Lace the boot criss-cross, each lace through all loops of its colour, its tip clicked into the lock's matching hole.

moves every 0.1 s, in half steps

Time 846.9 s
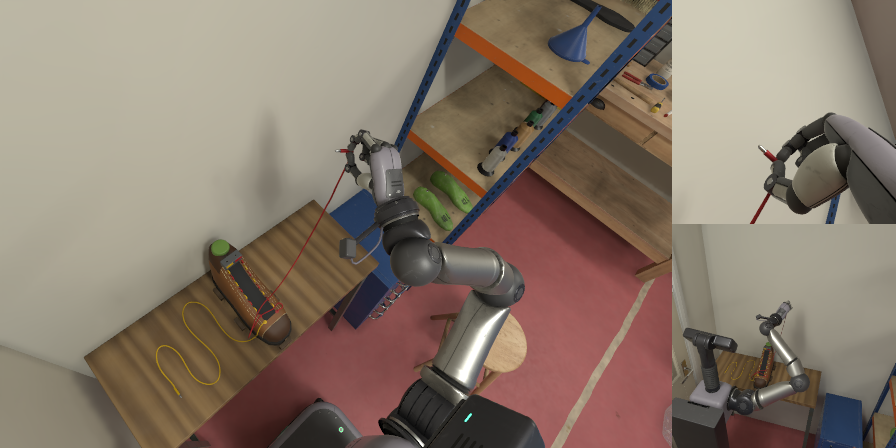C557 R521599345446532577511411545000t515531590i516544592m506537554r492535549e603649315

R508324455569502574500
R505328458568502572500
R502338461562500569500
R498368468553500556500
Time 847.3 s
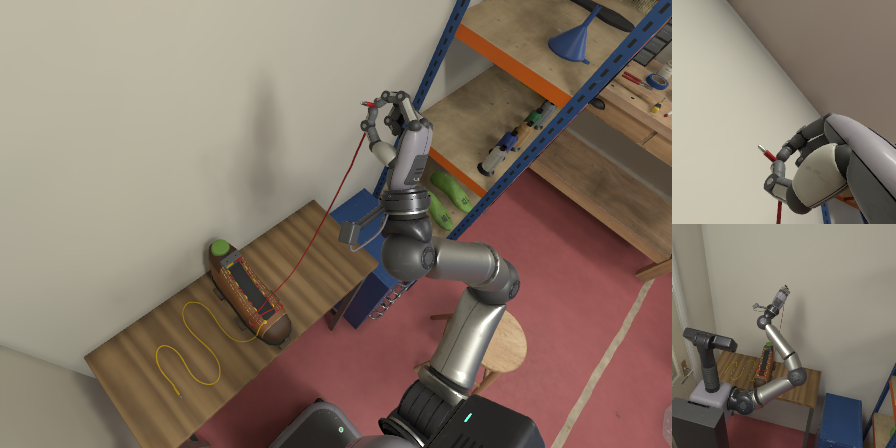C557 R523570339444483581546412513000t515531590i516544592m506537554r492535549e596643314

R496402476541500542500
R496440484526500526500
R496470493
hold
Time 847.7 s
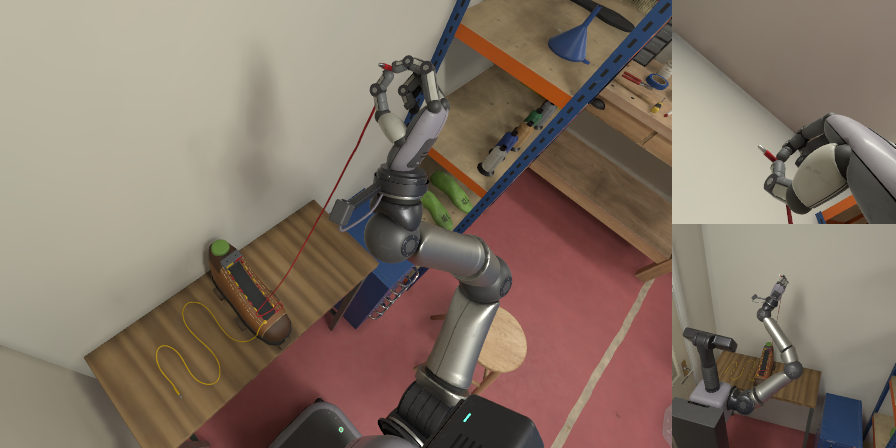C557 R523557336450459576561421498000t515531590i516544592m506537554r492535549e590639313

hold
hold
hold
hold
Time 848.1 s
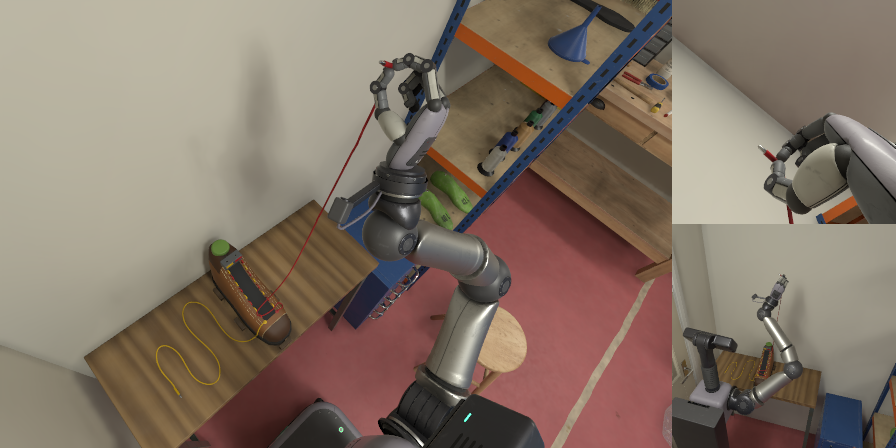C557 R523557336450458576562421497000t515531590i516544592m506537554r492535549e590639313

hold
R496500499
hold
hold
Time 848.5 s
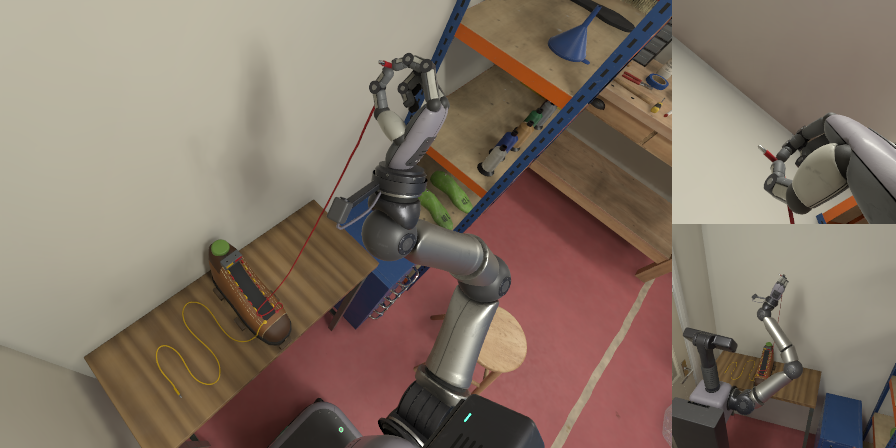C557 R523557336450458576562421497000t515531590i516544592m506537554r492535549e590639313

hold
hold
hold
hold
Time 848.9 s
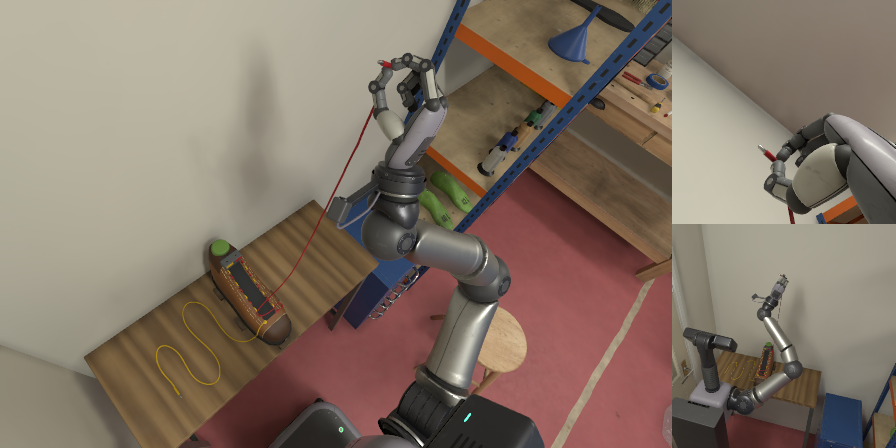C557 R523557336450458576562421497000t515531590i516544592m506537554r492535549e590639313

hold
hold
hold
hold
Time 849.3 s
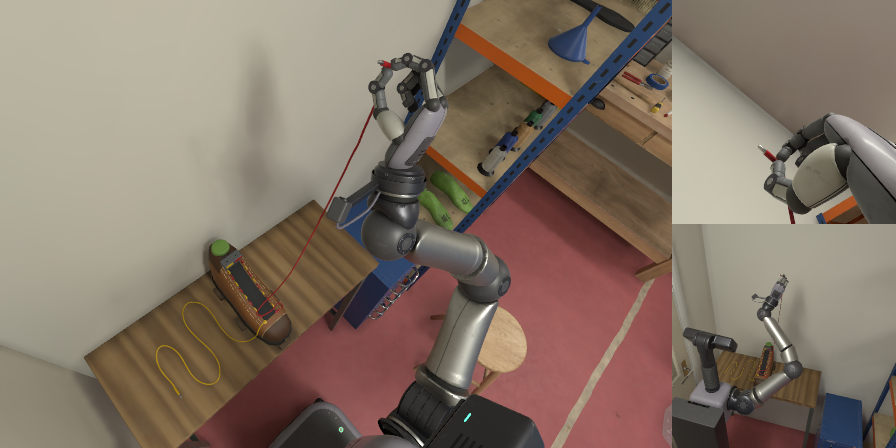C557 R523557336450458576562421497000t515531590i516544592m506537554r492535549e590639313

hold
hold
R499502498
R499516502495498495500
R502540507492496485500
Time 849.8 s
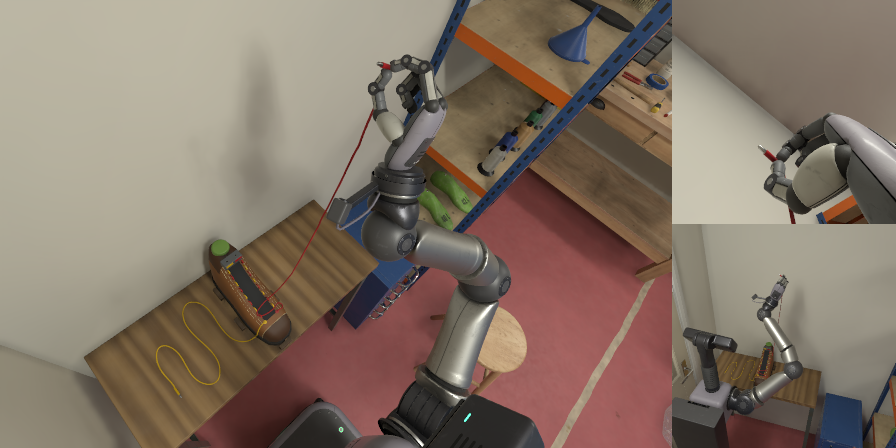C557 R523558337449459576561421498000t515531590i516544592m506537554r492535549e590640313

R506578518483492471500e554546516
R512614526476488456500e576568518
R513644535469486446500
R512662539467484439500
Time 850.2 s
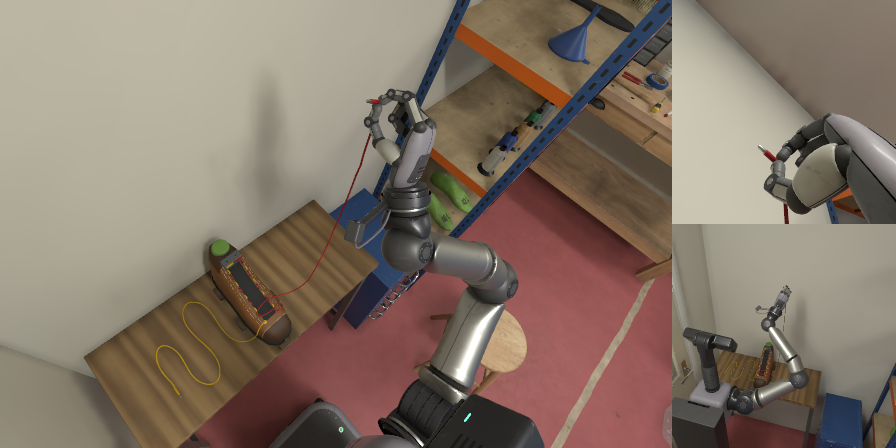C557 R524576341439481576542410511000t515531590i516544592m506537554r492535549e600648316

R512670539465482437500
R510674540464482434500
R510676540462480434500
R509676542462482434500
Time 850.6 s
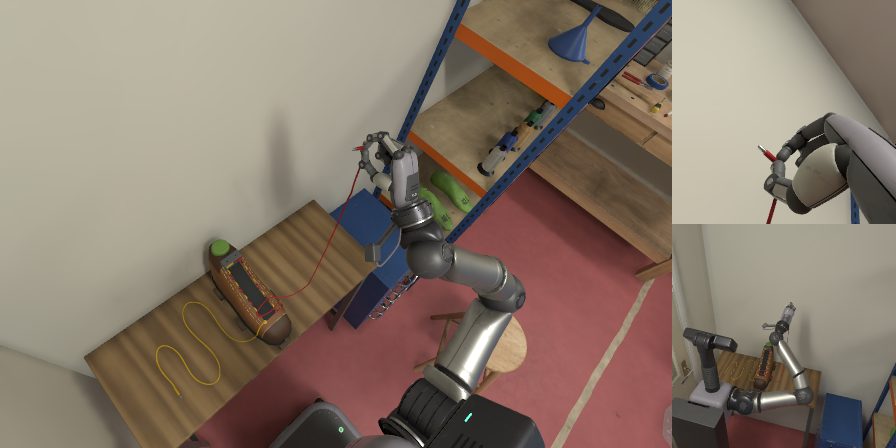C557 R526603348431517571508405531000t515531590i516544592m506537554r492535549e613662315

R508676541462480434500
R507676543464480434500
R507674543464480434500
R505676543464482434500
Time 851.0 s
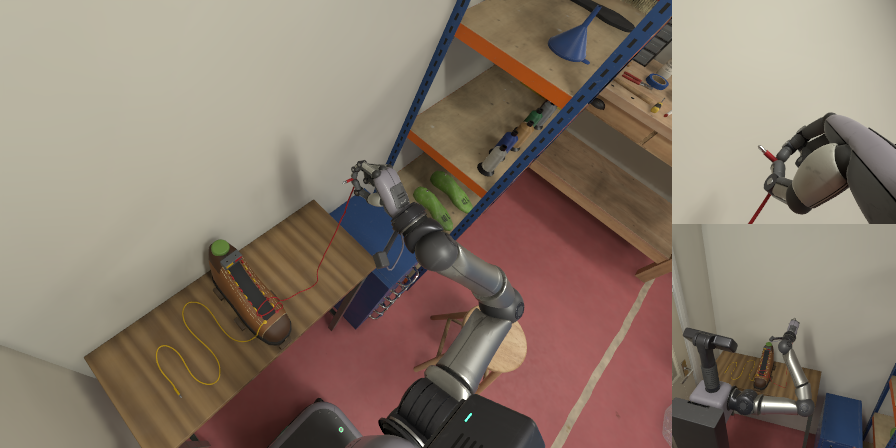C557 R527631354437553557474416548000t515531590i516544592m506537554r492535549e619674314

R504678538465484437500
R499680533467486439500
R493682525469490444500
R488684513474496450500
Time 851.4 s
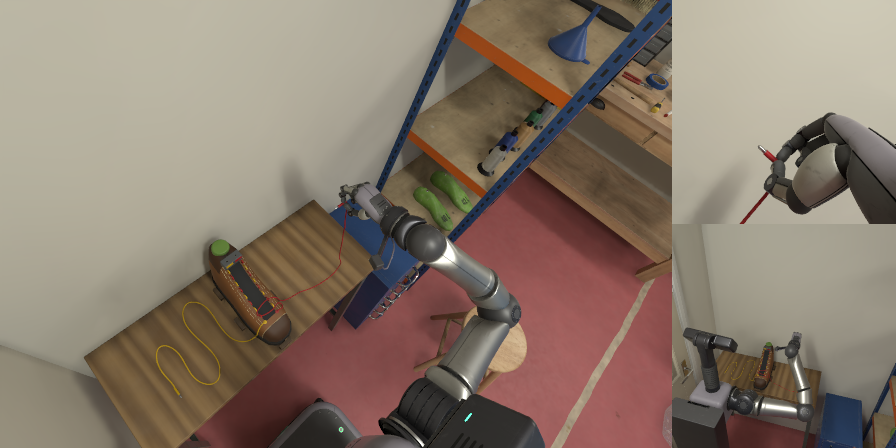C557 R528660359454578542447438558000t515531590i516544592m506537554r492535549e622680313

R481684501480502457500
R475684487487506465500
R469684475491512473500
R464682465496514478500
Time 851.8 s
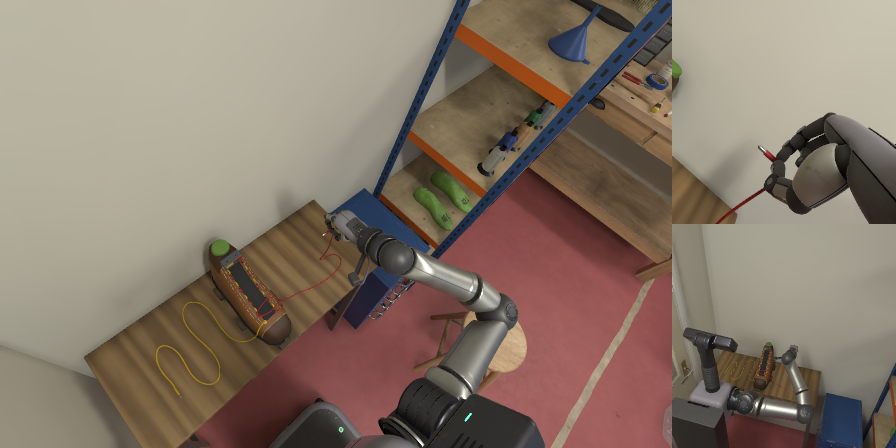C557 R525688358471588537439453564000t515531590i516544592m506537554r492535549e622683312

R456674457499518481500
R446660448502518484500
R430630436506520487500e409442561
R416598426509520490500
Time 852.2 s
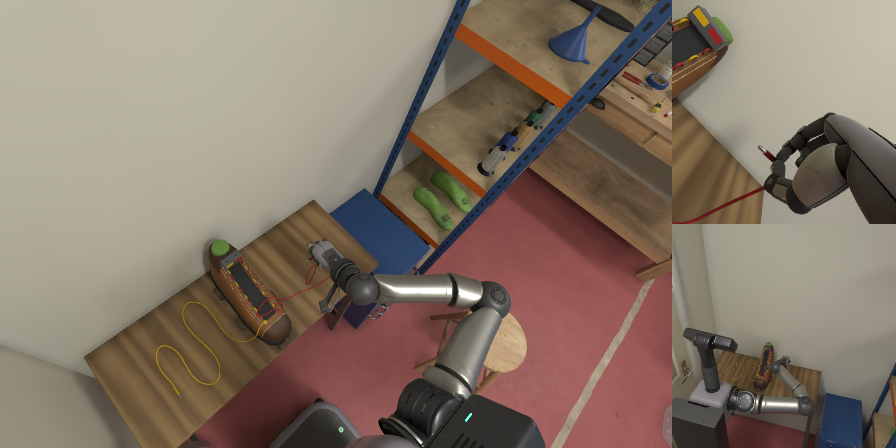C557 R517712351484590540442458570000t515531590i516544592m506537554r492535549e616679317

R404562418512520493500
R398534417514520495500
R396516416514520495500
R400510419513518497500
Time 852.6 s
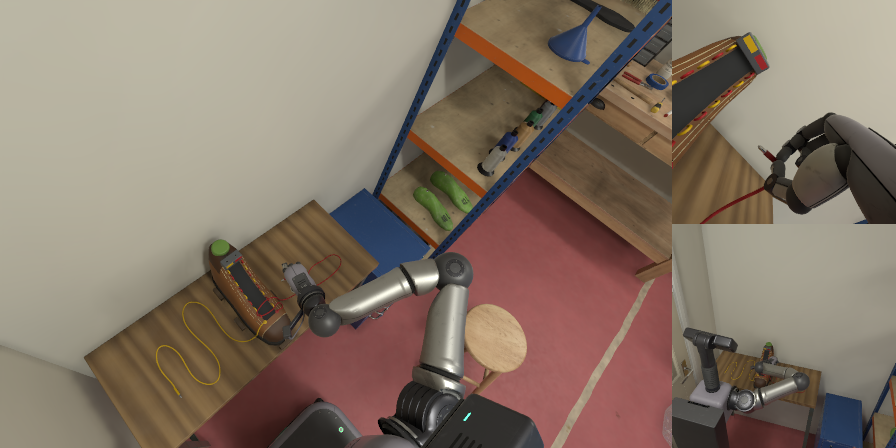C557 R503718339491587548448455573000t515531590i516544592m506537554r492535549e590668327

R413520431511516497500e328484508
R430536446509510498500
R450554464
R464562478
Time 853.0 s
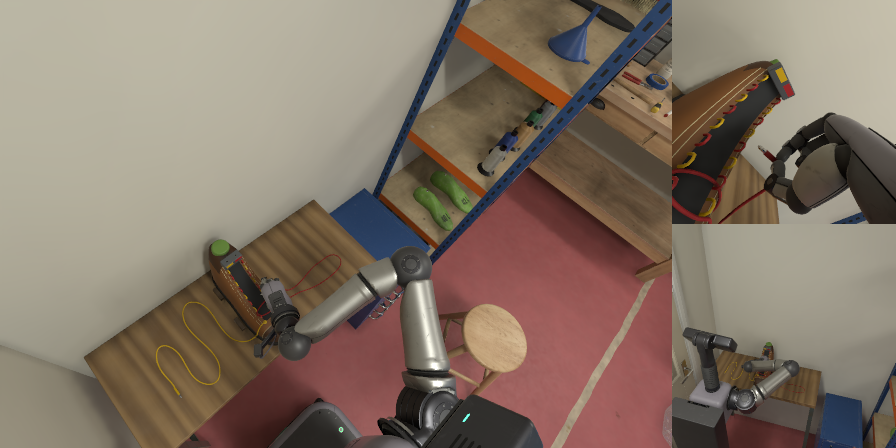C557 R492724331495585552452453574000t515531590i516544592m506537554r492535549e566666328

R475564487
R481558493
R487540494
hold
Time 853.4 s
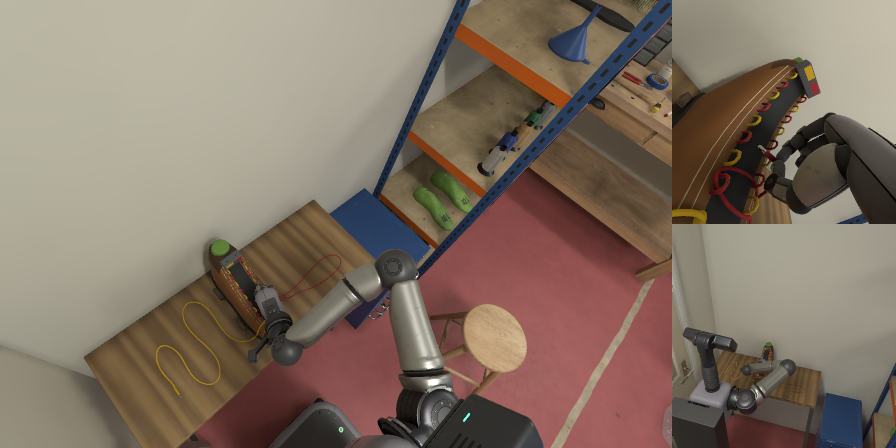C557 R489732330495585552452452574000t515531590i516544592m506537554r492535549e559670327

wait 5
R501498498
hold
hold
R496502499499498504500
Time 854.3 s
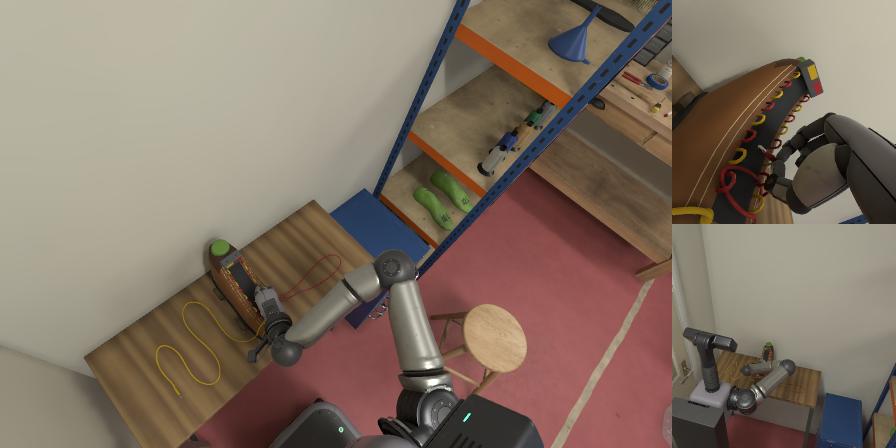C557 R489733330495585552452452574000t515531590i516544592m506537554r492535549e559671327

R490506497496496507500
R486508498493490512500
R483510495490484514500
R483508495490478516500
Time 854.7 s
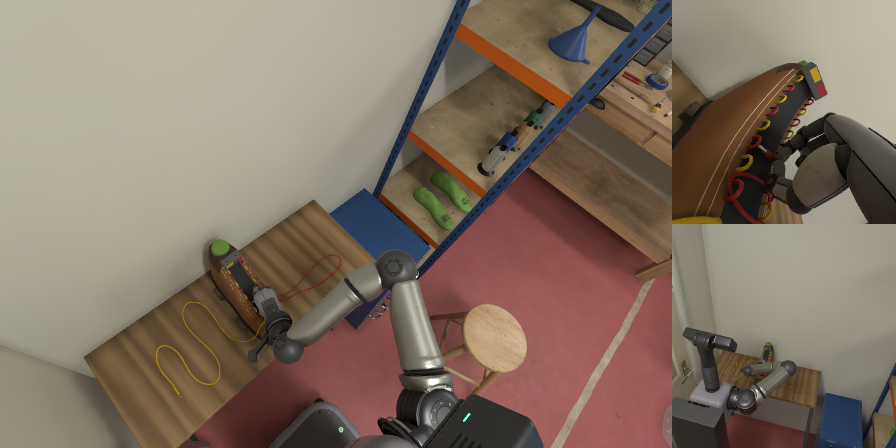C557 R487734330488587548451452573000t515531590i516544592m506537554r492535549e560672328

R483508495489472518500
R483508493490468516500
R483506493490466514500
R484506491491468510500e542512505
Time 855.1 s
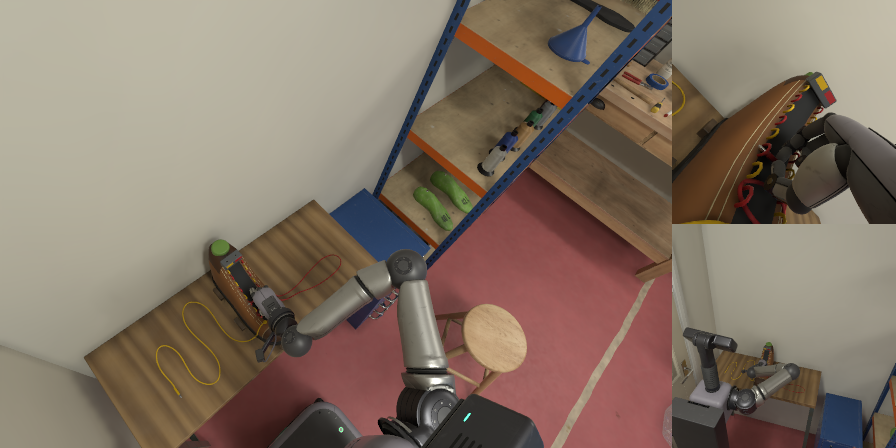C557 R484736329473588540443452567000t515531590i516544592m506537554r492535549e566673329

R486504492494472509500
R489502493496480507500
R493500494497488503500
hold
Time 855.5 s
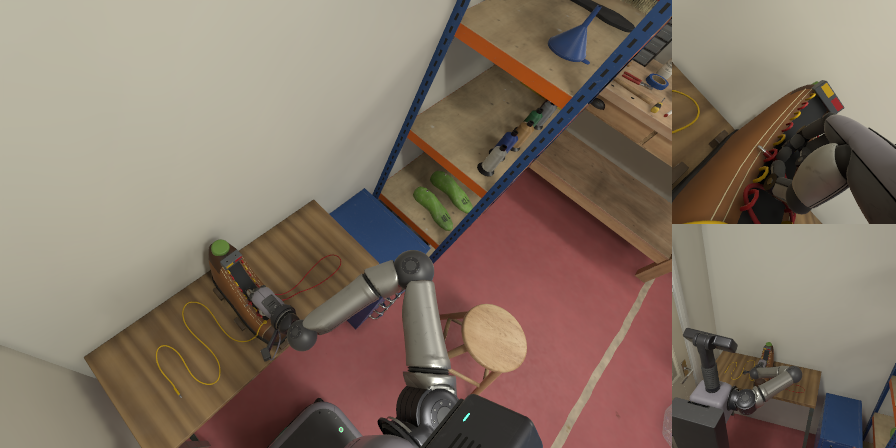C557 R482736328466588535438452562000t515531591i516544592m506537554r492535549e571674330

hold
hold
hold
R501498498t500504498i501497498
R501496498t500501499i500499499
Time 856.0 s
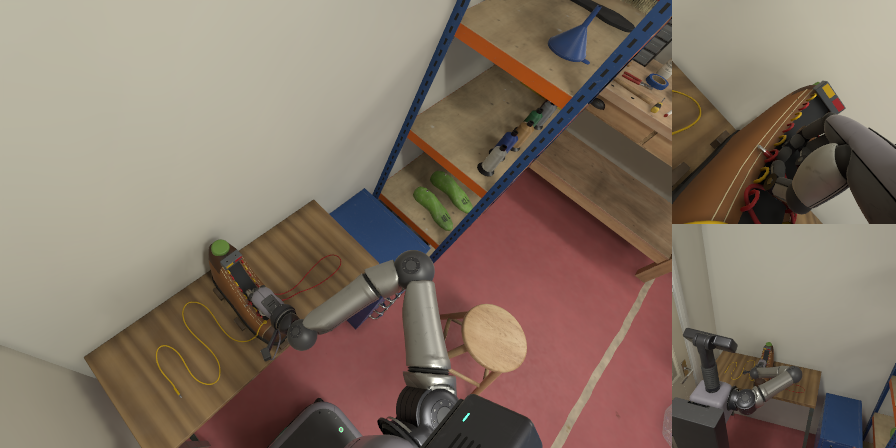C557 R482736328466588534438452562000t515531591i516545592m506537554r492535549e571674330

R501496496t500499500i500501500
Rt500498500i500502500
Rt500496500i499504500
Rt500495500i499507500m500500502r500500502
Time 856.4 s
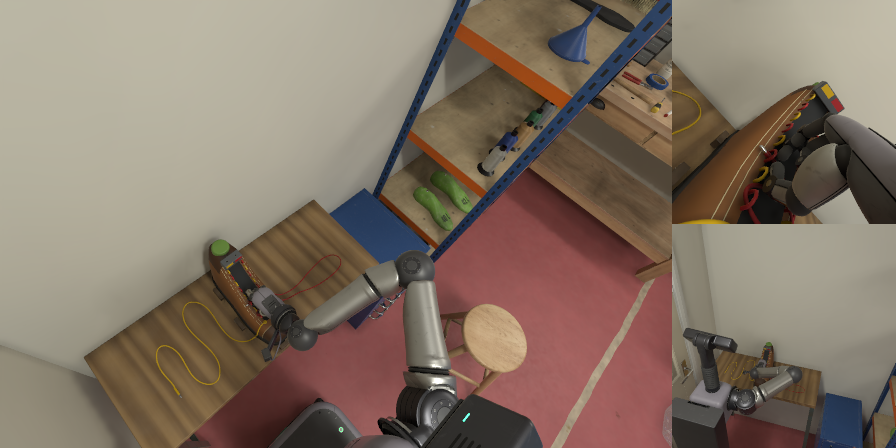C557 R482736328467588534438452562001t515528591i515548592m506537554r492535549e571674330

Rt500498500m500499505r500499504
R501496498m500500505r500499505
R501492496i500501500m500500505r500499504
R504486493r500500503
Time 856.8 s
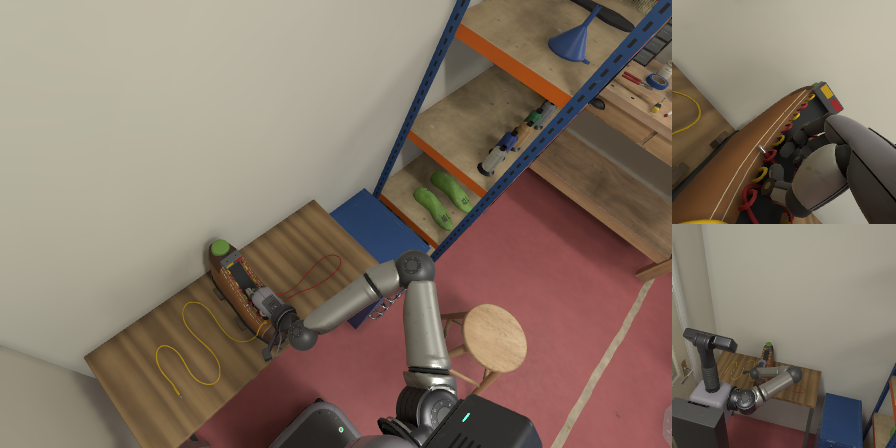C557 R482736328467588534438452562005t515527591i515552592m506537560r492534554e571673330

R506480491
R507478489m500500501
Rm500500501
hold
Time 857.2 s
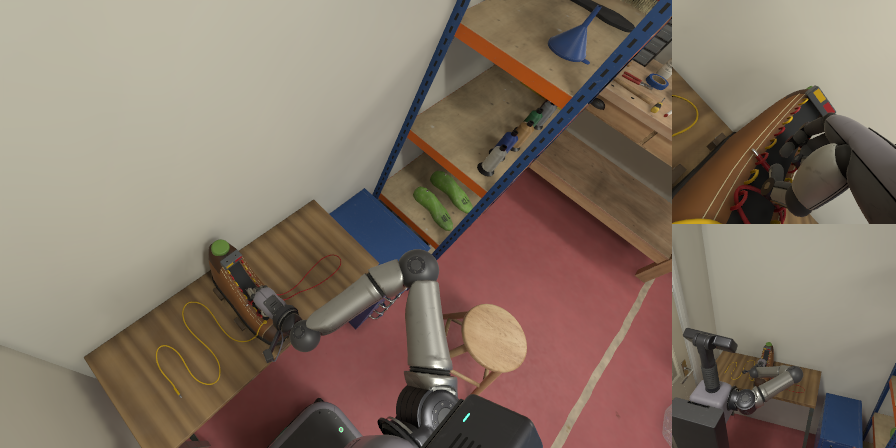C557 R484733327467588534438452562005t515527591i515552592m506537562r492534555e573672329

hold
hold
hold
R493498494508504494500
R489500489516510486500
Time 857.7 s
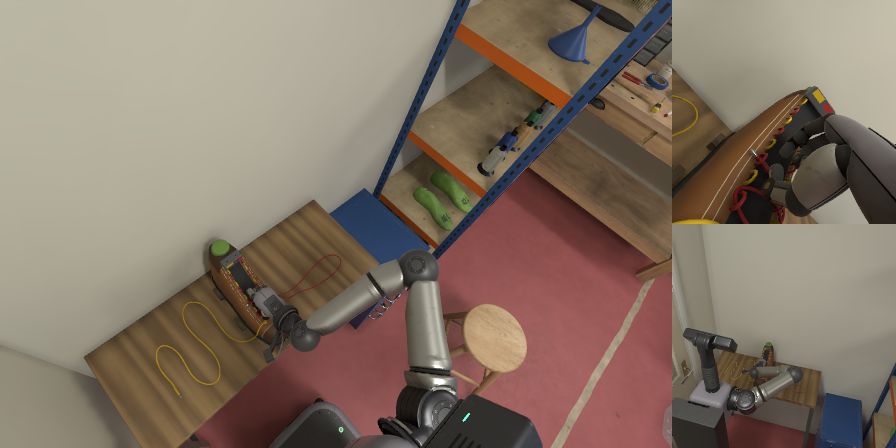C557 R484733327467588535438452562005t515527591i515552592m506537562r492534555e572672329

R478502482528516474500
R473506478534520468500
R474510483531518469500
R479516492525514478500
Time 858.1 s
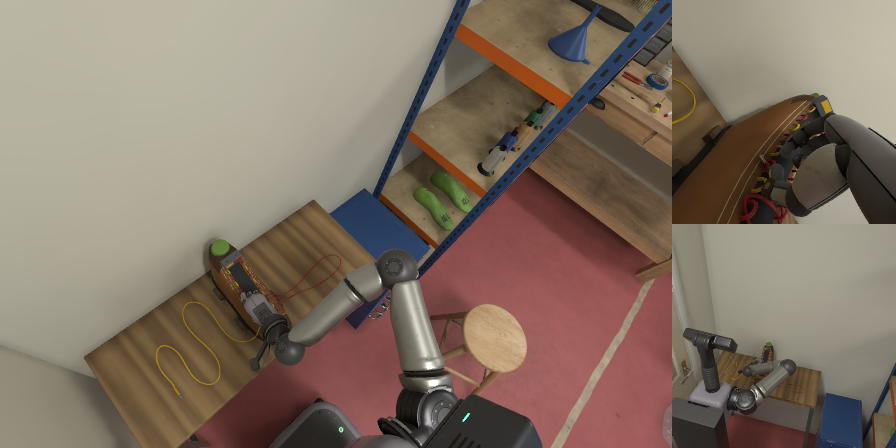C557 R481733325483585550436452560005t515527591i515552592m506537562r492534555e557670327

R487518503
R494520509
hold
R499508504
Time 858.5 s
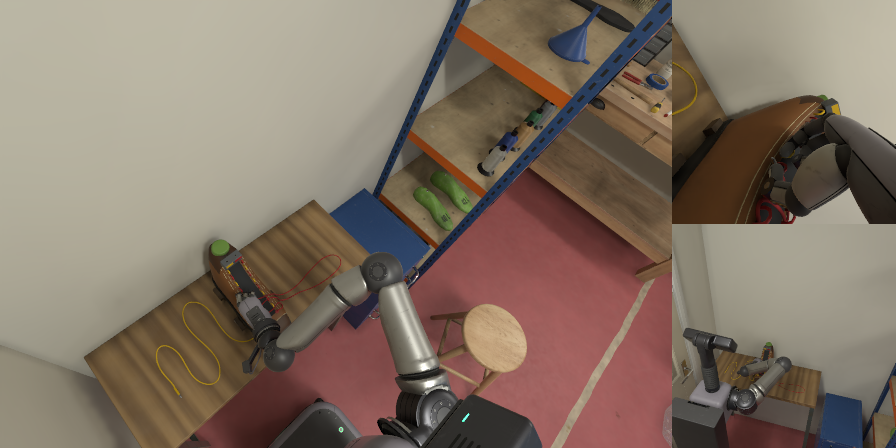C557 R479736326489582556436451559005t515527590i515552592m506537562r492534555e551671325

Rt499500500e501508502
hold
hold
hold
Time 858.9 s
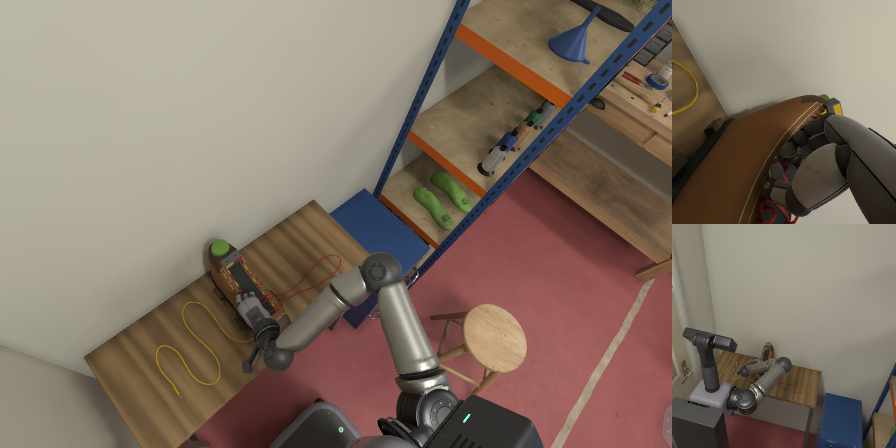C557 R479737326489582556436451559005t515527590i515552592m506537562r492534555e551672325

Rt499503500i500496500
Rt499504500i500495500
Ri500495500
Rt500504500i501495500
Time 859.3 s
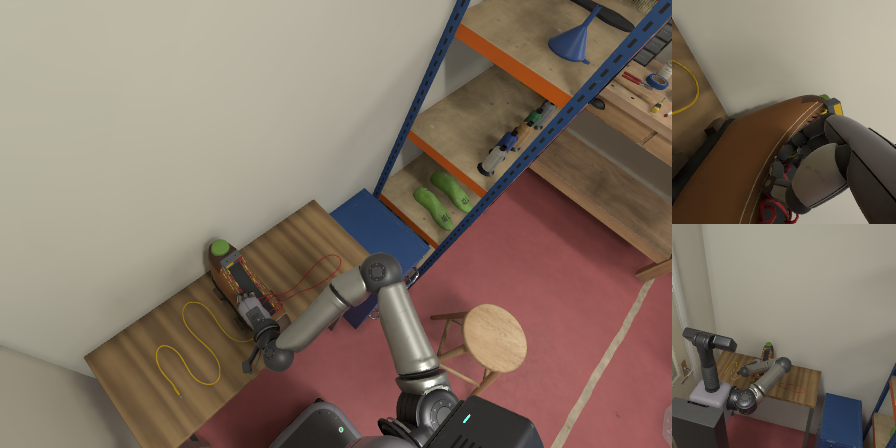C557 R479737326489582556436451559000t515529591i515547592m506537562r492534555e552672325

Rt499504500i501495500
Ri501495499
Rt499505499
Rt499501499i500498499
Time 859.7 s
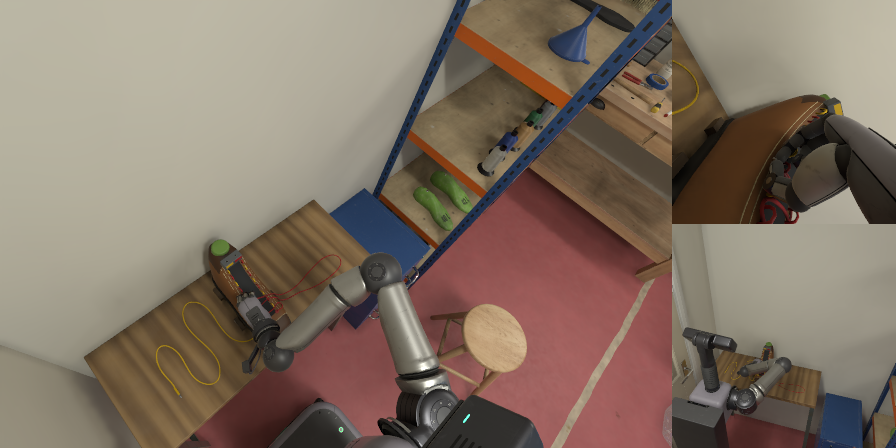C557 R479737326489582556436451559000t516532592i516544592m506537562r492534555e551672325

Rt499503497i500496497m500500499r500500499
Rt499503497m500500497r500500497
Rt499504497i501495497
Rt499504498m500500497
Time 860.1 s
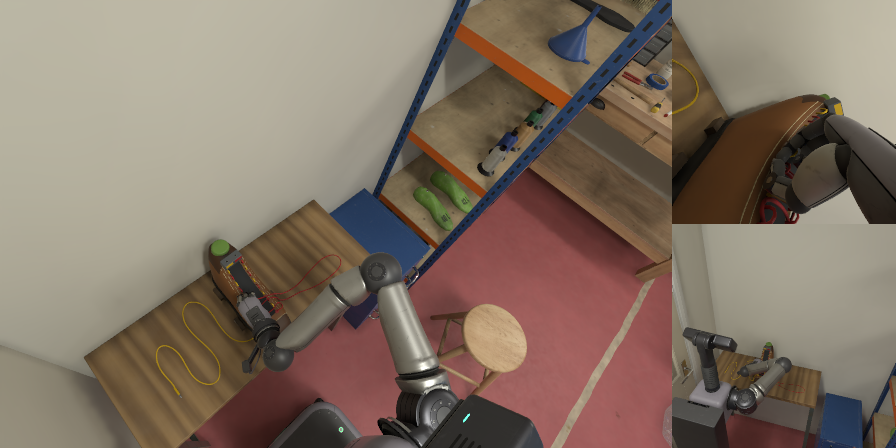C557 R479737326489582556436451559000t516532590i516543591m506537559r492534553e552672325

Rm500500497r500500498
Rr500500498
hold
R495500495497496503500m500500497r500500498
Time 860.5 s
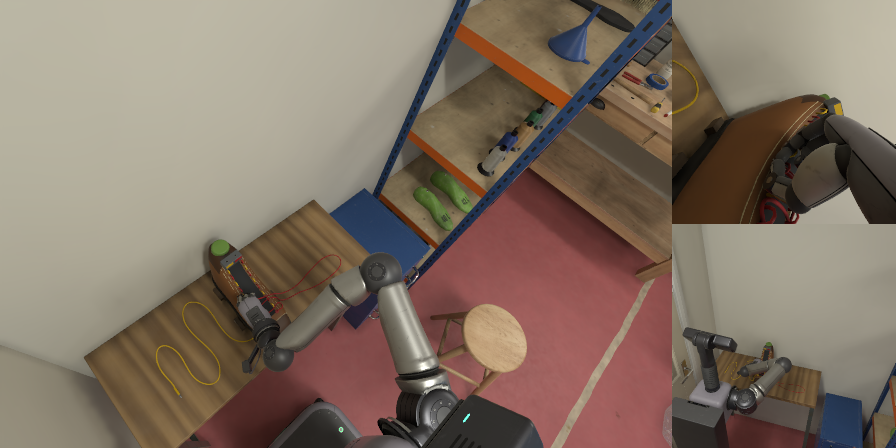C557 R479737326489582556436451559000t516532590i516543592m506537557r492534551e552672325

R490500491492494508500
R483502485486490513500
R476504481484488514500t500502499i501497498r500501499
R471506476486490513500m500500501r500501500
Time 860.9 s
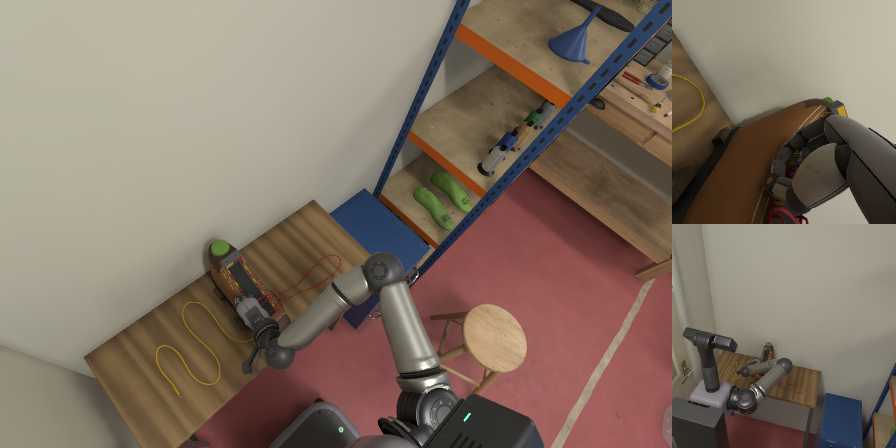C557 R476737324482585550436451560000t515531590i516543592m506537554r492535549e553672326

R470506473492492508500m500500502
R469506475i500498499r500500501
R475506479r500500501
R481504485
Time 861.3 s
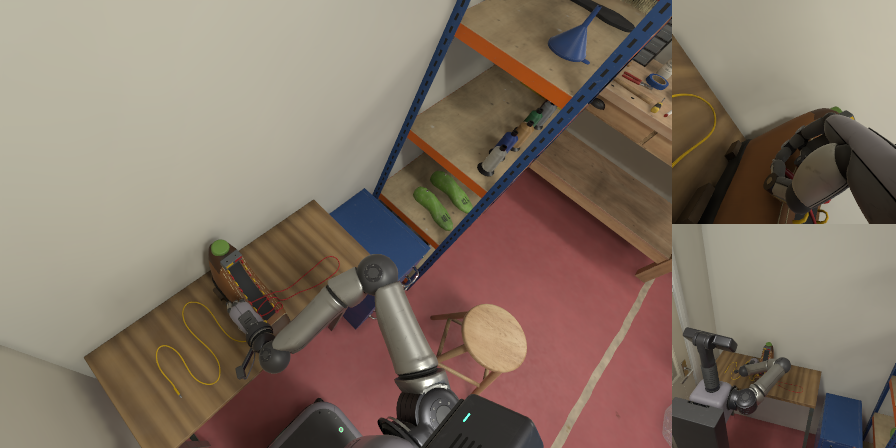C557 R472739321478586547436451559000t515531590i516543592m506537556r492535550e550673325

hold
hold
hold
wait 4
R495504480495500497500
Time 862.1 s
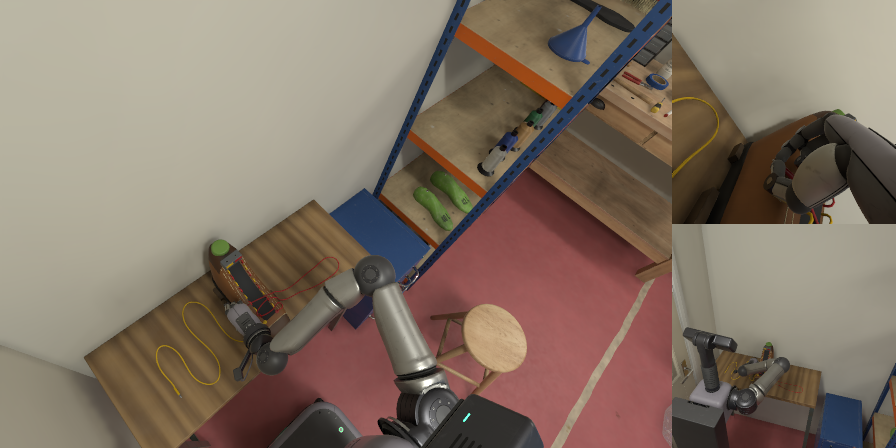C557 R471739320478586547436451559000t515531590i516543592m506537556r492535550e548674325

R491510458488500491500e479508492
R482520421476498481500e461512483
R476530390467498475500e445518475
R470538366461498469500e429522464
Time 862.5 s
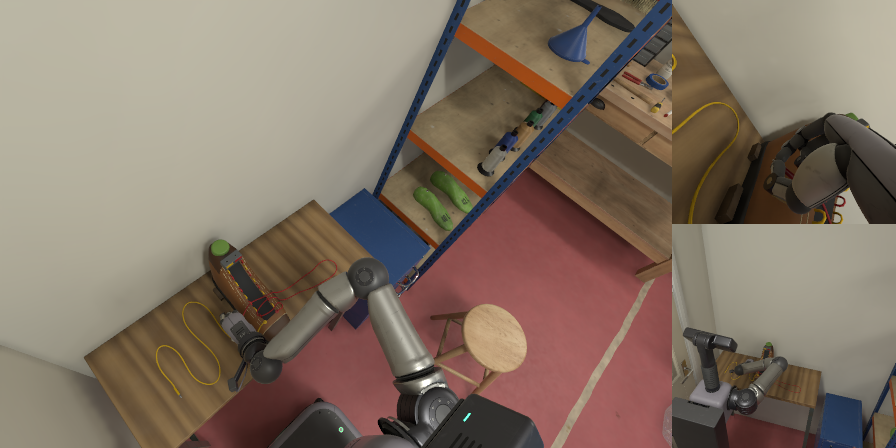C557 R469742311485591538432462563000t515531590i516543592m506537556r492535550e544675323

R469542355455498465500e423528456
R475548361453496467500
R488552381454496471500i501497498m500500501
R511552435461496483500t500503499
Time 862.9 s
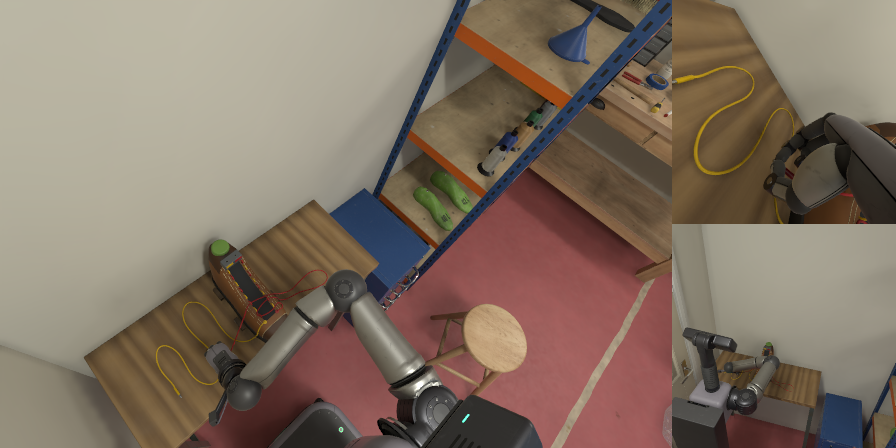C557 R466749290501599516427489568000t515531590i516543592m506537556r492535550e533680317

R534552488471498494500i501496498m500500499
R546548529480500505500r500500499
R550546545485500508500t500502499i500497498m500500499
R538542535m500500501r499500500e556526532
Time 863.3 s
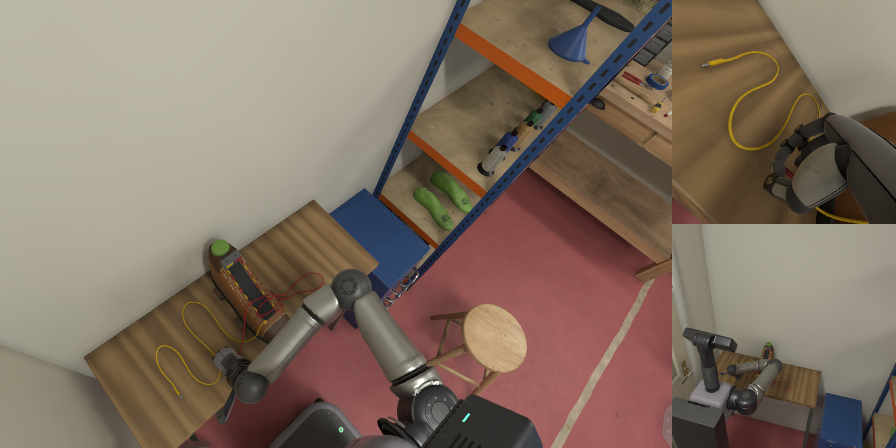C557 R471757290502600503427500568000t515531590i517543592m506537556r492535549e539684321

R523536521r500500501
R511524507498500501500
R503514503
hold
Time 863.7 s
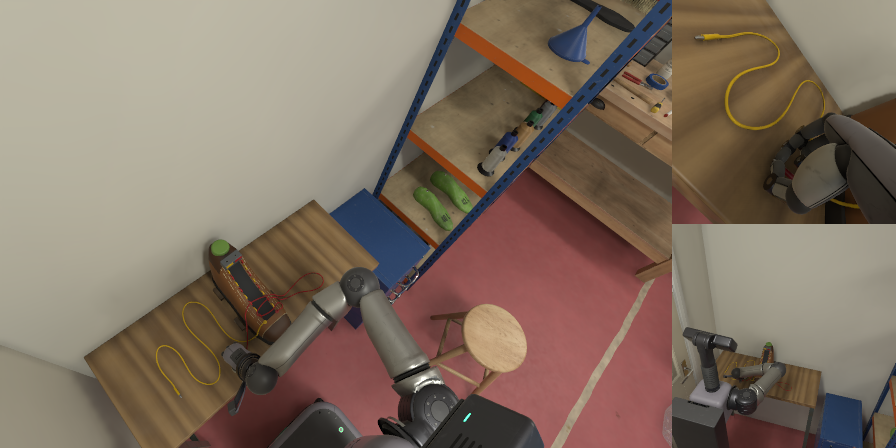C557 R474762292500600500427500568000t515531590i516543592m506537557r492535550e543687323

hold
hold
hold
Ri500498499
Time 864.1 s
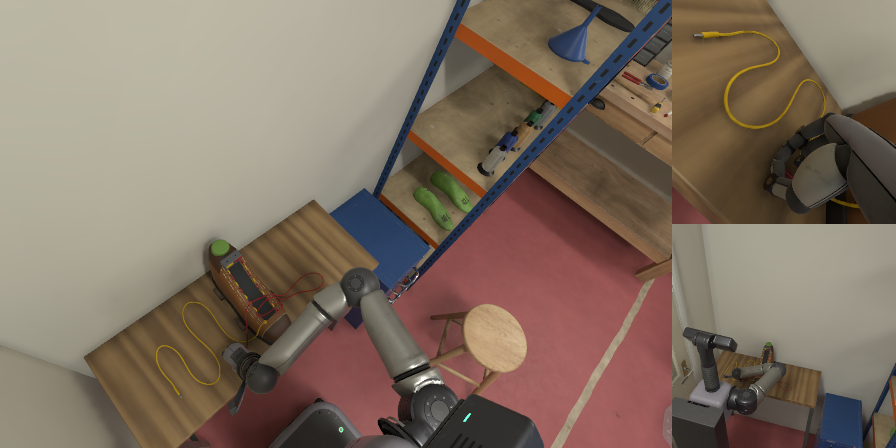C557 R474762293500600500427500568000t515531590i516543592m506537557r492535550e543687323

Rt500501500i500499500
Rt500499500i500501500
Rt500498500i500502500
Rt500496500i500504500
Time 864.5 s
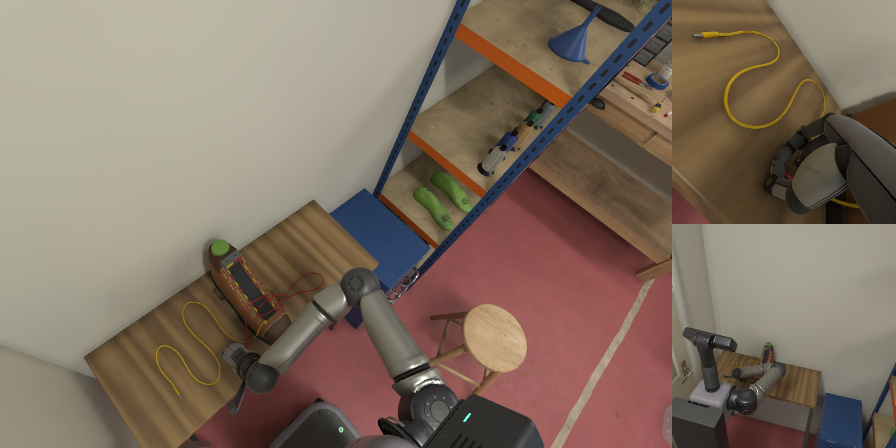C557 R474762293500600500427500568000t515530591i516544592m506537557r492535550e543687323

Rt500495500i499508500m500500502r500499502
Rt500498500m500500504r500499503
Rr500499504
Rt499500500m499500503
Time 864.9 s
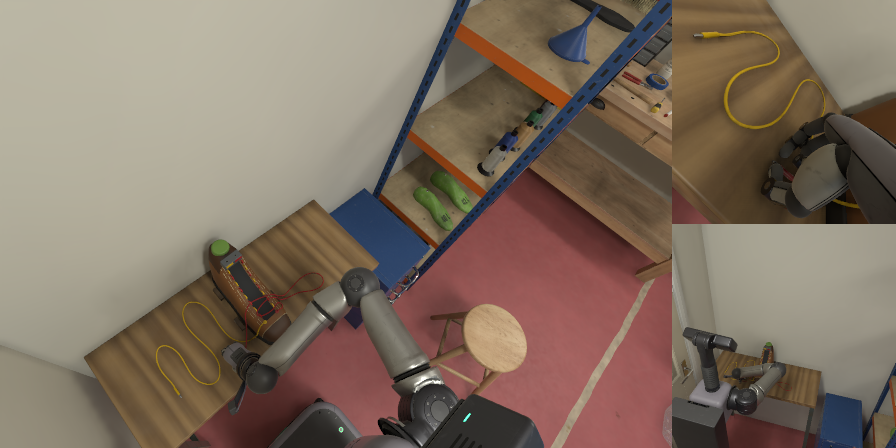C557 R474762293500600500427500568005t515527591i515551592m506537560r492534554e543687323

Rr500500502
hold
Rm500500501
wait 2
R501498498
R501490498
R503482503
R511480511
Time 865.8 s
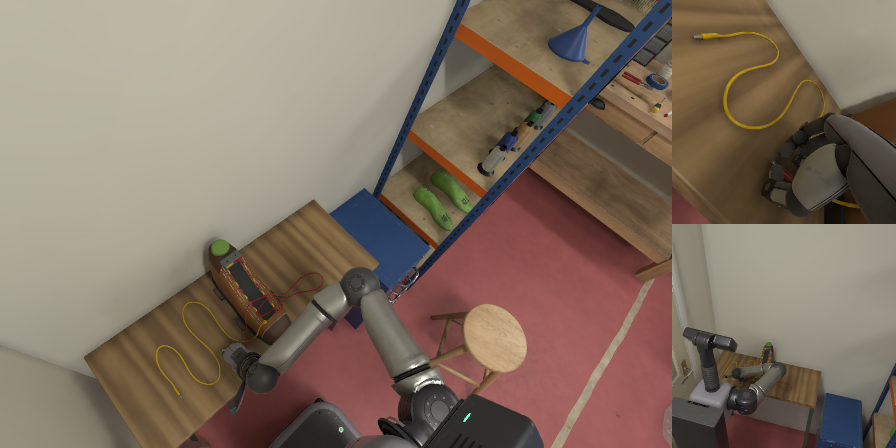C557 R474761293500600500427500568005t514527591i515552592m505537562r492534555e544686323

R520484520
R523490523
R523494523
hold
